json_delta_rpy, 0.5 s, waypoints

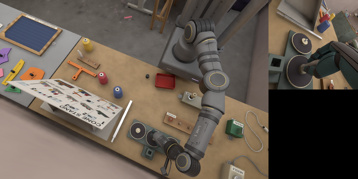R 556 21 69, -2 0 -100, -52 -85 1, 10, tips 15 28 104, 18 50 105, 3 52 105. Base. Camera 620 -101 761, -35 -10 -93, -40 91 5

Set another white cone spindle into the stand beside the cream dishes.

{"arm": {"position": {"x": 0.0, "y": 0.7, "z": 0.9}, "rotation": {"roll": 0.0, "pitch": 0.1, "yaw": 6.2}, "grip": 0.28, "thumb": {"thumb_x": -1.1, "thumb_y": -8.1, "thumb_z": 0.4}, "index": {"index_x": 0.3, "index_y": 8.1, "index_z": 0.2}, "middle": {"middle_x": -0.1, "middle_y": 7.0, "middle_z": 0.1}}}
